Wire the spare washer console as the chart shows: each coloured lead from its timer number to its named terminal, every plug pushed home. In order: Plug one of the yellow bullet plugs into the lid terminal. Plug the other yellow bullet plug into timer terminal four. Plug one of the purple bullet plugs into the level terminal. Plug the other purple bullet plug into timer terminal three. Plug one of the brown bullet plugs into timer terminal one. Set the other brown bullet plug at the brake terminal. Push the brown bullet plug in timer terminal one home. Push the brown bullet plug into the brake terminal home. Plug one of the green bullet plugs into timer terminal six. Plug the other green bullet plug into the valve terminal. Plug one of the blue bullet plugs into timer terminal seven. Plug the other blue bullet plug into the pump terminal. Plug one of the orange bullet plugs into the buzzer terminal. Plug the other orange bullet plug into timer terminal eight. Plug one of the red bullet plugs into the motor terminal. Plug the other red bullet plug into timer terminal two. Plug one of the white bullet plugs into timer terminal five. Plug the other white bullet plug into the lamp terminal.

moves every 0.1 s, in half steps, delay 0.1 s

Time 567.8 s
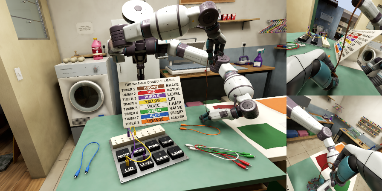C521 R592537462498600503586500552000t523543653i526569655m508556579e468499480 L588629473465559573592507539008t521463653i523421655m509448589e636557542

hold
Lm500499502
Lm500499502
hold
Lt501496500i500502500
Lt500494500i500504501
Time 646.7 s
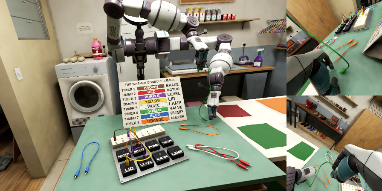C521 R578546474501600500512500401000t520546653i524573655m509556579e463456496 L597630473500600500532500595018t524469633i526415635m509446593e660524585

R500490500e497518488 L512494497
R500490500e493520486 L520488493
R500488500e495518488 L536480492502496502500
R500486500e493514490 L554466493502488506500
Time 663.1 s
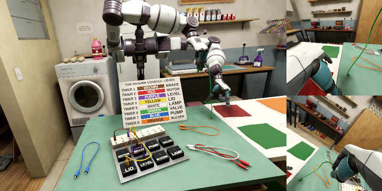C521 R577546474501600500512500401000t521546653i524573655m509556579e461466490 L617614495459587472443500582085t522514652i521371653m509446593e659528634

hold
hold
hold
hold
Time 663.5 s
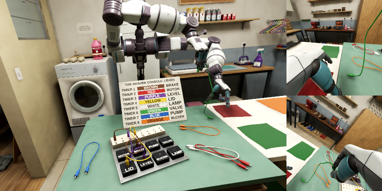C521 R577546474501600500512500401000t521546653i524573655m509556579e461466490 L617614495459587472443500582085t522514652i521371653m509446593e659528634

hold
hold
hold
hold
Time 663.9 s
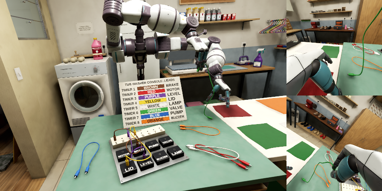C521 R577546474501600500512500401000t521546653i524573655m509556579e461466490 L617614495459587472443500582085t522514652i521371653m509446593e659528634

hold
hold
hold
hold
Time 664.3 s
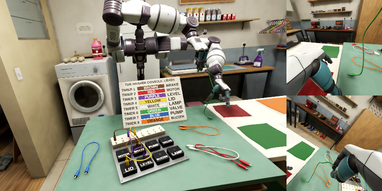C521 R577546474501600500512500401000t521546653i524573655m509556579e461466490 L617614495459587472443500582085t522514652i521371653m509446593e659528634

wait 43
Rt502520493
hold
hold
R500498502500502500500
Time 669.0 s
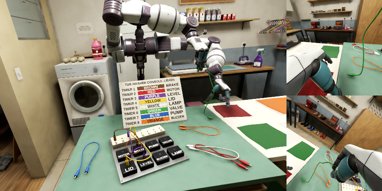C521 R577546474501600500512500401000t520546653i524573655m509556579e461466490 L617614495459587472443500582085t522514652i521371653m509446593e659528634

R500498502500504500500
R500496504500510500500e512504501
R500496508500516502500e516514497
R501498512500526502500e525532489
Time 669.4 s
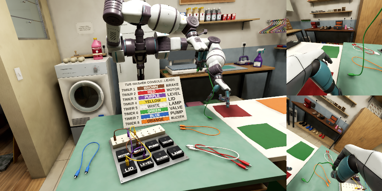C521 R577546475501600500508500400000t520546653i524573655m509556579e462466490 L617614495459587472443500582085t522514652i521371653m509446593e659528634

R501500516500536500500e535554484 L500500500
R503496522500546500500e547550490
R505500526500554502500
R510500529500562502500
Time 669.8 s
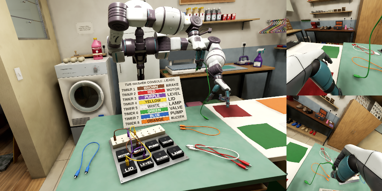C521 R577545478502600500482501402000t520546653i524573655m509556579e468475488 L617614495459587472443500582085t522514652i521371653m509446593e659528634

R516494531498564502500
R516496529500562504500
R517498523500560504500e571512528
R517498517500552502500e561506527
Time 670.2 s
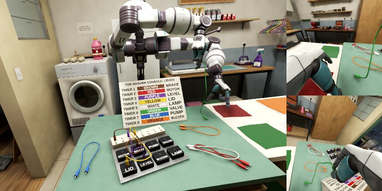C521 R580544484501600500440501420000t520546653i524573655m509556579e483478492 L617614495459587472443500582085t522514652i521371653m509446593e659528634

R515496513500542502500e550490531
R509498511500530502500e533484526
R508492508500520500500e521480521
R504500504500512500500t504520493e515494511
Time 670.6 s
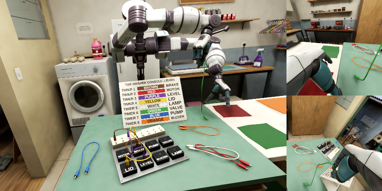C521 R583544488500600499417500445000t520546653i524573655m509556579e494476498 L617614495459587472443500582085t522514652i521371653m509446593e659528634

R502496500
hold
hold
hold
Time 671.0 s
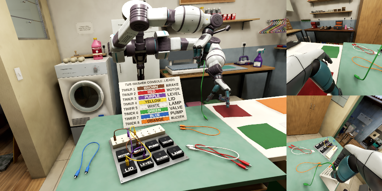C521 R583543488500600499415500448000t520546653i524573655m509556579e495476499 L617614495459587472443500582085t522514652i521371653m509446593e659528634

hold
hold
hold
R500502500
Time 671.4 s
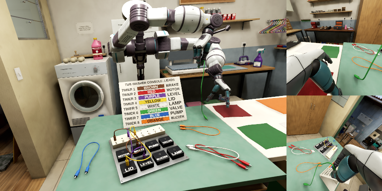C521 R583543488500600499415500448000t520546653i524573655m509556579e495476499 L617614495459587472443500582085t522514652i521371653m509446593e659528634

hold
hold
hold
hold
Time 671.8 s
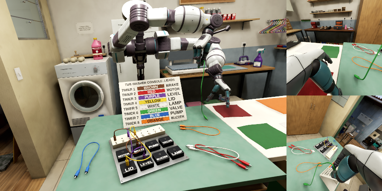C521 R583544488500600499415500448000t520546653i524573655m509556579e495476499 L617614495459587472443500582085t522514652i521371653m509446593e659528634

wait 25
Rt505520493
hold
hold
hold
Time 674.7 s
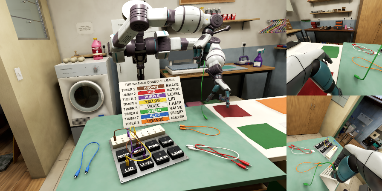C521 R583544488500600499415500448000t521546653i524573655m509556579e495476499 L617614495459587472443500582085t522514652i521371653m509446593e659528634

hold
hold
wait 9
R500498500
R500496500
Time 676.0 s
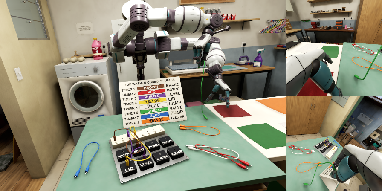C521 R583544488500600499415500448000t521546653i524573655m509556579e495476499 L617614495459587472443500582085t522514652i521371653m509446593e659528634

R500496500
R500496500
R500494500
R500494500
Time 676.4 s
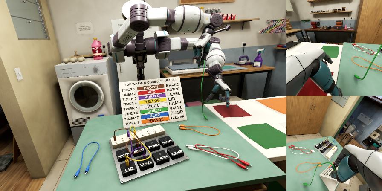C521 R583543488500600499415500448000t521546653i524573655m509556579e495476499 L617614495459587472443500582085t522514652i521371653m509446593e659528634

R500496500e502492504
R500496500e500492504
Re502496502
hold
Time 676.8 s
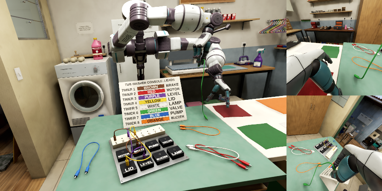C521 R583542488500600499415500448000t521546653i524573655m509556579e495474500 L617614495459587472443500582085t522514652i521371653m509446593e659528634

hold
hold
hold
hold
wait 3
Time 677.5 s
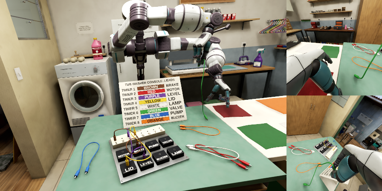C521 R583542488500600499415500448000t521546653i524573655m509556579e495474500 L617614495459587472443500582085t522514652i521371653m509446593e659528634

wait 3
R500498500
R500494500
R500492500
R500494500
R500494500
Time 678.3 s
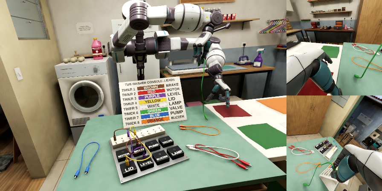C521 R583541488500600499415500448000t521546653i524573655m509556579e495474500 L617614495459587472443500582085t522514652i521371653m509446593e659528634

R500494500e500492504
R500494500e504490506
R500494500e500492504
hold
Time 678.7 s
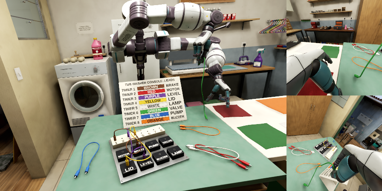C521 R583539488500600499415500448000t521546653i524573655m509556579e495472501 L617614495459587472443500582085t522514652i521371653m509446593e659528634

hold
hold
hold
hold
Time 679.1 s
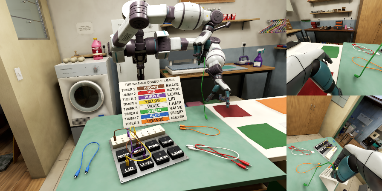C521 R583539488500600499415500448000t521546653i524573655m509556579e495472501 L617614495459587472443500582085t522514652i521371653m509446593e659528634

hold
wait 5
R500498500
R500494500
R500492500
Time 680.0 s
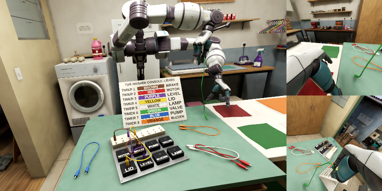C521 R583539488500600499415500448000t521546653i524573655m509556579e495472501 L617614495459587472443500582085t522514652i521371653m509446593e659528634

R500492500
R500494500
R500494500e504490506
hold
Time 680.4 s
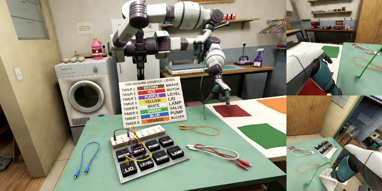C521 R583537488500600499415500448000t521546653i524573655m509556579e495472501 L617614495459587472443500582085t522514652i521371653m509446593e659528634

hold
R500500500
hold
hold
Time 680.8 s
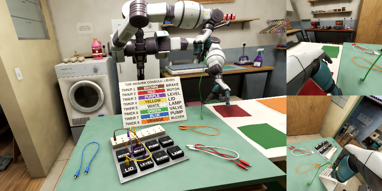C521 R583537488500600499415500448000t521546653i524573655m509556579e495470502 L617614495459587472443500582085t522514652i521371653m509446593e659528634

hold
hold
hold
hold
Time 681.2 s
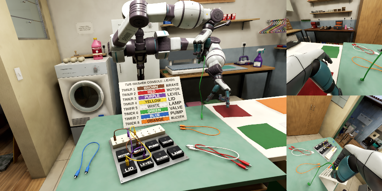C521 R583537488500600499415500448000t521546653i524573655m509556579e495470502 L617614495459587472443500582085t522514652i521371653m509446593e659528634

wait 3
L498502498498502500500t499497501i500508502
L494502496498506500500t499493501i500512502
L494502494496508498500t500490501i500513501
Rt503520493 L494502492496508498500t500490500i500511500
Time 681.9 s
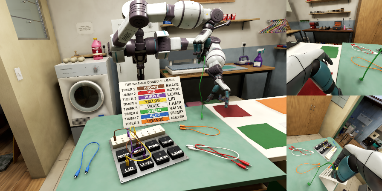C521 R583537488500600499415500448000t521546653i524573655m509556579e495470502 L616614494459587472445501584075t521509653i521381654m509446593e659528634

L491504489494512498500t500490500i500510500e507490484
L487504485492518498500t500490500i500510500
L485508485490522495500t500489500i500511500
L485506483488524495500t500489500i500511500
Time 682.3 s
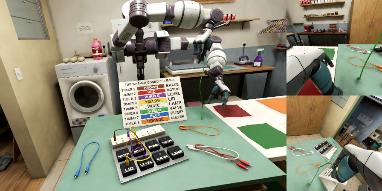C521 R583537488500600499415500448000t520546653i524573655m509556579e495470502 L613615492458586472455507589055t521496653i521395654m509446593e660526631

L485508481488524497500t500489500i500511500
L483508481488524499500t500489500i501511500
L481508481488526499500t500489500i501511500
L481508481488524497500t500490500i500504500
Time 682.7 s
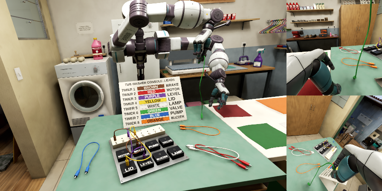C521 R583537488500600499415500448000t520546653i524573655m509556579e495470502 L610617488455585472472516595035t521482653i522408654m509446593e661526625

L487506485490516499500t500490500i500504500
L492502494494510500500t500499500i500500501
L496502498498506500500t501500500i501505500m500500499
L496502498498504500500t500501500i500501500m500500501
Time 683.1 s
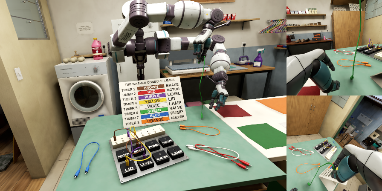C521 R583537488500600499415500448000t520546653i524573655m509556579e495470502 L607618485452584473483522596024t521474653i522412655m509446593e662525620

L496500496498504502500t500495500i500503500m500500501
L496502496498504500500i500501500
L498502496498504500500t500495500
L500500496498504500500t500496499i501505499m500500499
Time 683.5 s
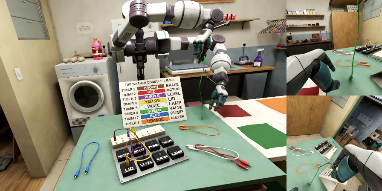C521 R583537488500600499415500448000t520546653i524573655m509556579e495470502 L606618485451583473486523596019t522470653i523415655m509446593e662525618

L498502496498504500500t500499500i499500500m500499500
L496502496498504500500i500499500
L494502498498506500500
L492504498498508500500
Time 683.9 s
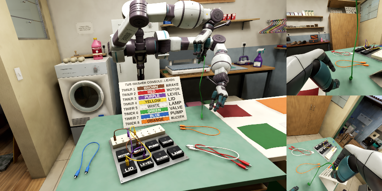C521 R583537488500600499415500448000t520546653i524573655m509556579e495470502 L605619484451583473489526596018t522469653i523416655m509445593e662525616

L486506491494514502500
L479510485492522502500
L477512483492526502500e500516462
L473514485490524501500
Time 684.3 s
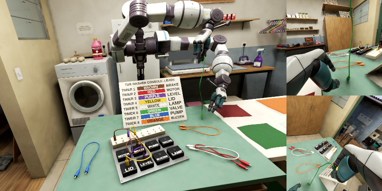C521 R583537488500600499415500448000t520546653i524573655m509556579e495470502 L601620481446581475503531595018t522469653i523416655m509445593e662527610

L472518491492518502500e497522474
L474510491492514504500e497528484
L472518498494514502500e497532486
L468522496492516504500
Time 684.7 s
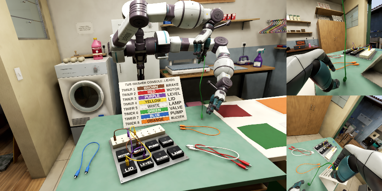C521 R583537488500600499415500448000t520546653i524573655m509556579e495470502 L597622480443579476512536593018t522469653i523416655m509445593e662530606

L470524498
L482514499
L488504501
L490504505
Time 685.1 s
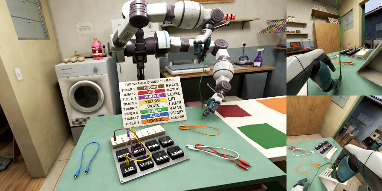C521 R583537487500600499415500448000t520546653i524573655m509556579e495470502 L592625479441578477516538591018t522469653i523416655m509445593e662534604

L492504506
L494504502
hold
L498502500
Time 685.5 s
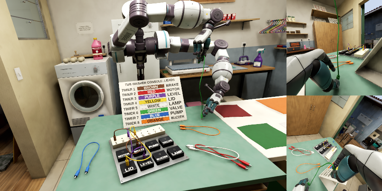C521 R583537488500600499415500448000t520546653i524573655m509556579e495470502 L590626480441578477516539591018t522469653i523416655m509445593e661535604

hold
hold
L500500500
hold
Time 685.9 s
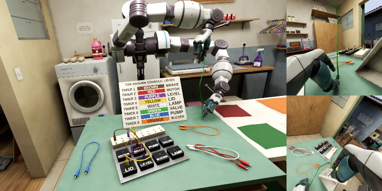C521 R583537488500600499415500448000t520546653i524573655m509556579e495470502 L590626480441578477516538591018t522469653i523416655m509445593e661535604

hold
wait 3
L500502500
hold
L500500500
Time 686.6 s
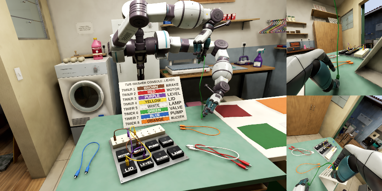C521 R583537488500600499415500448000t520546653i524573655m509556579e495470502 L590627480441578477516538591018t522469653i523416655m509445593e661535604

hold
L496502502t500497500i500503500
L485508509500502502500t500495500i500504500
L481510511i500505500
L490506505500500502500t499496500i500505500
